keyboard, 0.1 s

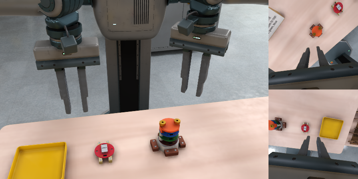R -139 379 501, 0 100 0, -99 0 -17, 29. L 152 374 572, 0 100 1, -89 0 46, 29. Camera 532, 0 55 84, 100 0 0

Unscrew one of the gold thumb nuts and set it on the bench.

L> a4 f7 s5 e1
